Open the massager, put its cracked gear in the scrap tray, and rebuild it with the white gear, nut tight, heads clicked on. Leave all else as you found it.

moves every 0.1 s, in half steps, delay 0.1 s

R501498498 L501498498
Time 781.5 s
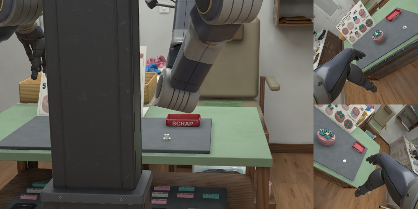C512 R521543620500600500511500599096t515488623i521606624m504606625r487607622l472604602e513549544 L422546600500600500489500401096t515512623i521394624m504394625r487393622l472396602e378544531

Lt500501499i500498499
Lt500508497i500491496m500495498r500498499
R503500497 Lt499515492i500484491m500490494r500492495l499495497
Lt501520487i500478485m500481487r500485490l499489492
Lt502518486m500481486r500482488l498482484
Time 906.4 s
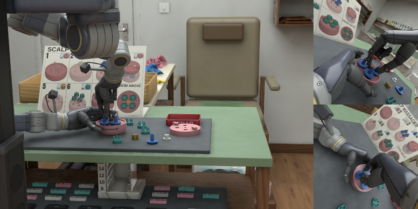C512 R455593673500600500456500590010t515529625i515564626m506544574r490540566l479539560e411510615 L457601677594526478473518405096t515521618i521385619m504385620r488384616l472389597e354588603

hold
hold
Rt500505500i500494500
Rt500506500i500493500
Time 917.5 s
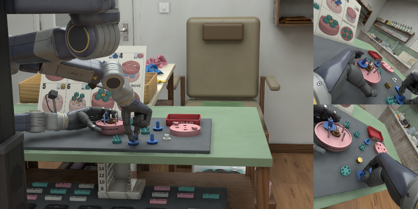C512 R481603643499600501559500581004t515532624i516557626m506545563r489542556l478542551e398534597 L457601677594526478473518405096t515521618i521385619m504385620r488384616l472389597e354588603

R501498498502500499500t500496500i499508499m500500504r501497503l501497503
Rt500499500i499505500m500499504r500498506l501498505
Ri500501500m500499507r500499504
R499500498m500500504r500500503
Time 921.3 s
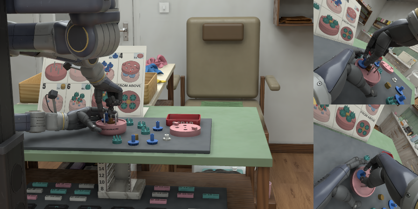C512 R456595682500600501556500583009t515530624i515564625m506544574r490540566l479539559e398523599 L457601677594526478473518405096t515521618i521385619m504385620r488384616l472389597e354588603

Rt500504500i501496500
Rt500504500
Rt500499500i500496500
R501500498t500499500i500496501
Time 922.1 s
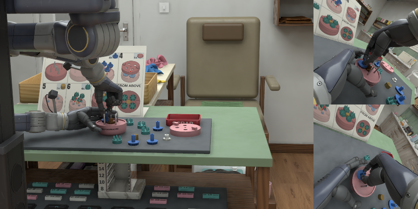C512 R456595682500600501556500583001t515535624i516558626m506544574r490540566l478539559e398523599 L457601677594526478473518405096t515521618i521385619m504385620r488384616l472389597e354588603

R501482498m500500497r500500497e501488502
R501466498m500500497r500500497l501500498e501476504
R501454498m500500497l500500498
R501452498m500500497r500500497l500500498
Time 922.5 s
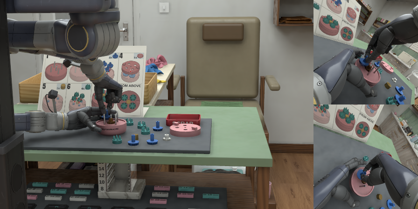C512 R456591682499600501556500583000t515536624i516557625m506544570r490540562l479539556e398520599 L457601677594525478473518405096t515521618i521385619m504385620r488384616l472389597e354588603

R499468498m500500497r500500497l500500498
R501488498
Rm500500497r500501497l500501498
hold
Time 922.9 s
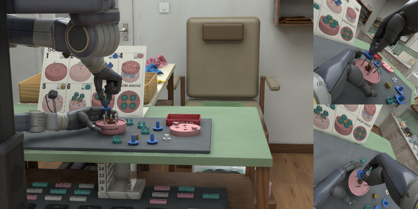C512 R456584682500600501556500583000t515536624i516558625m506544567r490540559l479539554e397517598 L457601677594526478473518405096t515521618i521385619m504385620r488384616l472389597e354588603

R505498494
R521494481500492500500t500508498m500501497r499501499l500501499
R543490462500484500500e510464514
R566494447499482498500
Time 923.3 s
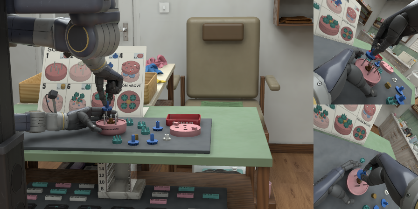C512 R458584680500600501554500584000t515536624i516558625m506545565r490541557l478541552e398516598 L457601677594525478473518405096t515521618i521385619m504385620r488384616l472389597e354588603

R577502437498482499500r500502499l500501499
R581506434498482501500
R581510434500482500500
R581514434500482500500
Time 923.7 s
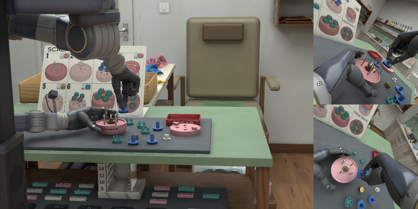C512 R474584668500600500542501591000t515537624i516558625m506545563r490543556l478542551e402513604 L457601677594526478473518405096t515521618i521385619m504385620r488384616l472389597e354588603

R580518432500480500500e554536563 Le501498502
R579522435499480498500e567538565
R579526435498482499500e580542566
R577532435498482501500e592546564
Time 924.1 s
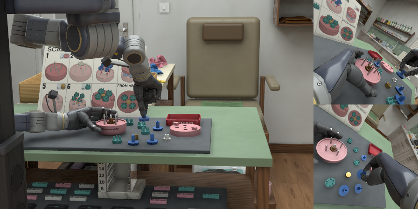C512 R491588654500600500529500596000t515537624i516558625m506545563r490543556l478542551e413521617 L457601677594526478473518405096t515521618i521385619m504385620r488384616l472389597e354588603

R572536439500482500500e598550554
R557542452500482500500
R539548463498482501500
R519538480
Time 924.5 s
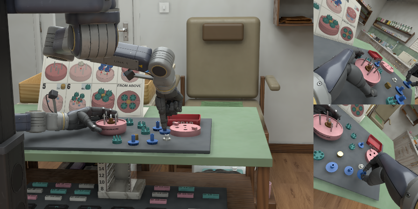C512 R506596641500600499516501599000t515537624i516558625m506545563r490543556l478542551e433532629 L457601677594526478473518405096t515521618i521385619m504385620r488384616l472389597e354588603

R504524493500496500500
R498514499
R499508498t501506498i501495499
Rt500502499i500498499
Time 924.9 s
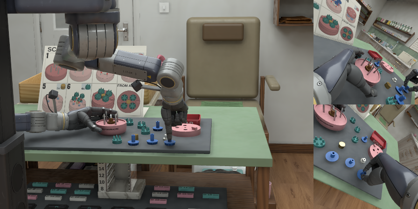C512 R509603639500600499511501599000t515537624i516558625m506545563r490543556l478542551e438537630 L457601677594526478473518405096t515521618i521385619m504385620r488384616l472389597e354588603

R499500498t500499500i500501500
Rt500497500i500502500
Rt500497500i500503500
Rt500496500i499504500
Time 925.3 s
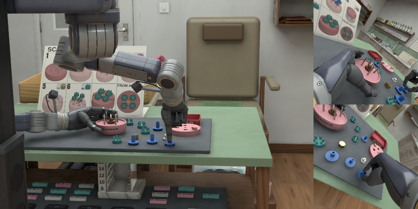C512 R509603639500600499511501599002t515535624i516560625m506545563r490543556l478542551e438538630 L457601677594526478473518405096t515521618i521385619m504385620r488384616l472389597e354588603

Rt500494500i499504500m500499505r500498504l501498503
Rm500499504r500499503l500499503
Ri500502500m500499508r500498507l501498506
Rm500500504r500500504l500499504
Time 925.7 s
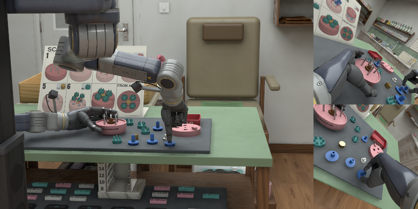C512 R509603639500600499511501599010t515530624i515564625m507544566r490542558l478541553e438538630 L457601677594526478473518405096t515521618i521385619m504385620r488384616l472389597e354588603

Rm500500502r500499503
Rm500500502r500500502l500500502
Rr500500502
Rr500500502l501500502
Rm500500502r500500502
R499496498m500500502
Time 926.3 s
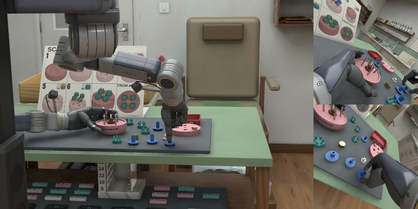C512 R509603639500600499511501599011t515528624i515565625m507544571r490541564l479540559e438538630 L457601677594526478473518405096t515521618i521385619m504385620r488384616l472389597e354588603

R499480498r500499501e499484504
R498460501m499500502e495474506
R490442507e482468501
R477432515e467462495
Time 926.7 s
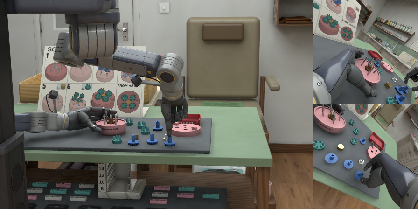C512 R509597640500600499511501599011t515528624i515565625m506543574r490540566l479540559e438535630 L457601677594526478473518405096t515521618i521385619m504385620r488384616l472389597e354588603

R455436530e447456482
R436448546500498500500e424460468
R427464555e420470457
R423478558502498499500e425480451
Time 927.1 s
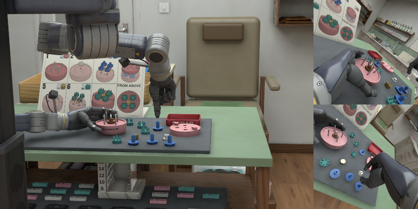C512 R498585648500600499510501599011t515528624i515565625m506543574r490540566l479540559e426526626 L457601677594526478473518405096t515521618i521385619m504385620r488384616l472389597e354588603

R422490559e433482449
R422496559
R420502559
R422506559500498500500e460496458
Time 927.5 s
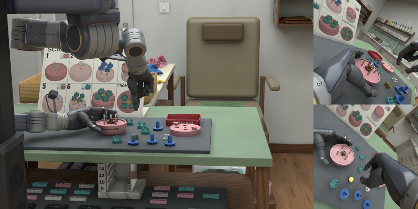C512 R481583661500600499509501600011t515528624i515565625m506543574r490540566l479540559e411522615 L457601677594526478473518405096t515521618i521385619m504385620r488384616l472389597e354588603

R423512558e468498464
R427514555e474502468
R442516542502498499500e483506478
R460516528502498501500
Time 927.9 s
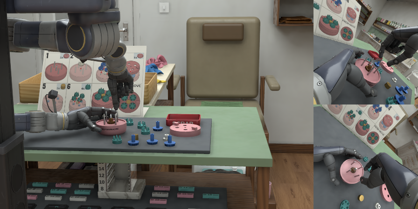C512 R464586674501600499508501600011t515528624i515565625m506543574r490540566l479540559e403522606 L457601677594525478473518405096t515521618i521385619m504385620r488384616l472389597e354588603

R481510514
hold
hold
hold
hold
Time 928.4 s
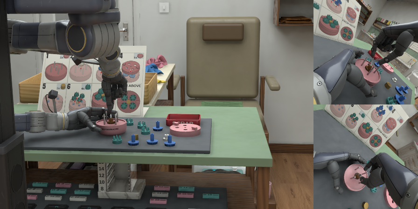C512 R461588677500600500508500600011t515528624i515565625m506543574r490540566l479540559e402523605 L457601677594526478473518405096t515521618i521385619m504385620r488384616l472389597e354588603

R499512498
R501526498
R501532498
R501532498
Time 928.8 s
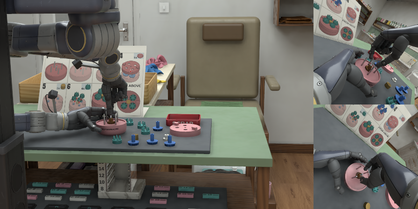C512 R461592677500600499508501600011t515528624i515565625m506543574r490540566l479540559e402525605 L457601677594526478473518405096t515521618i521385619m504385620r488384616l472389597e354588603

R501526496
R501518498
R499508498
Re501496502
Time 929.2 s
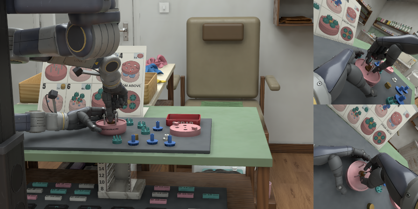C512 R461597677500600499508501600011t515528624i515565625m506543574r490540566l479540559e402529605 L457601677594526478473518405096t515521618i521385619m504385620r488384616l472389597e354588603

hold
Rt501504500i500497500
Ri500496500
Rt500504500
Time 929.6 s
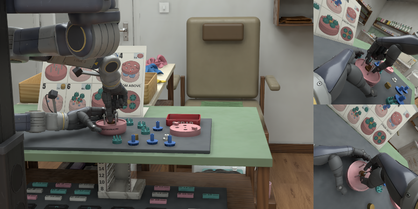C512 R461597677500600500508500600009t515530624i515564625m506543574r490540566l479540559e402528605 L457601677594526478473518405096t515521618i521385619m504385620r488384616l472389597e354588603

Rt500504500i500496500
Rt500504500i500496500
Rt500504500i500496500
Rt500501500i500498500
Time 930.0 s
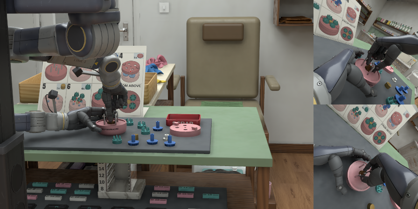C512 R460597677500600500508500600003t515534624i516560626m506543574r490540566l479540559e402528605 L457601677594526478473518405096t515521618i521385619m504385620r488384616l472389597e354588603

Rt500505498i501495498m500500499r500500499l500500499
R501498498t501508497i502492497m500500497r500500497l500500497
R501486498i501492497
R499472498t501509498i501492498m500500497r500500497
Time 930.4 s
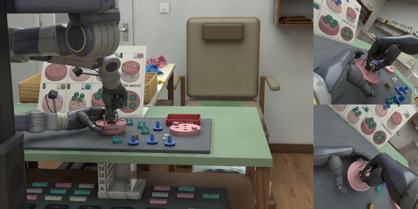C512 R461597677500600500508500600002t515535624i516559625m506544573r490540564l479540557e402528605 L457601677594526478473518405096t515521618i521385619m504385620r488384616l472389597e354588603

R499460498m500500497r500500497l501501498
R501456498m500500497l501501498e499470502
R501472498m500500497r500500497l501501498
Ri501491497m500500497r500500497l500500498
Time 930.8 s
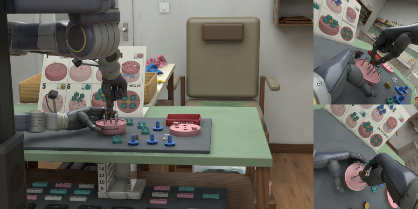C512 R460589677500600500508500600001t516535624i516559626m506544569r490540561l479540555e402523605 L457601677594526478473518405096t515521618i521385619m504385620r488384616l472389597e354588603

hold
Rm500500497r500501498l500500498
R501494498
R509474502m500500497r500501498l500501498
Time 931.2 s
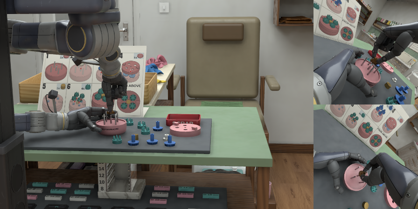C512 R461588677500600500508500600001t516535624i516559625m506544566r490540558l479541552e402523605 L457601677594526478473518405096t515521618i521385619m504385620r488384616l472389597e354588603

R523454508
R550454521
R572470533t500508497m500501498r499502499e554486561
R586490537e566494568
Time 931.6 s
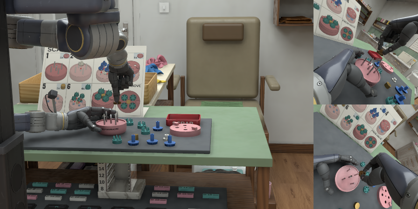C512 R468580680500600500508500600001t516535624i516559625m506544564r490541556l478541551e405520609 L457601677594525478473518405096t515521618i521385619m504385620r488384616l472389597e354588603

R589502538e573506564
R588512536e575512557
R586518535e581514553
R585524533502500499500e580516545
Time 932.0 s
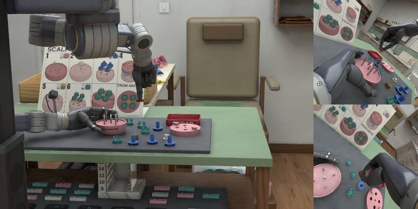C512 R487581689500600499507501600002t516535624i516559625m506545562r490543556l478541551e421520624 L457601677594526478473518405096t515521618i521385619m504385620r488384616l472389597e354588603

R583526534 Le503496503
R582528536
R581532534
R581536532
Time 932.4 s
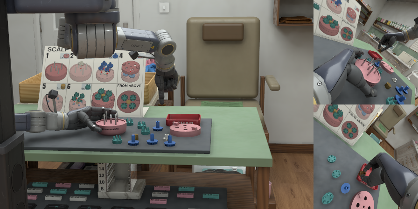C512 R506588698500600499507501600002t516535624i516559625m506545562r490543556l478541551e440523633 L457601677594526478473518405096t515521618i521385619m504385620r488384616l472389597e354588603

R576536532
R558534527
R539526518
R519512507
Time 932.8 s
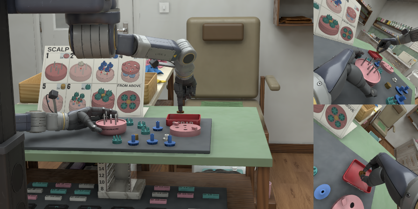C512 R521596704500600499507501600002t516535624i516559625m506545562r490543556l478541551e459529635 L458601677594526478473518405096t515521618i521385619m504385620r488384616l472389597e354588603

R504502501
hold
hold
hold
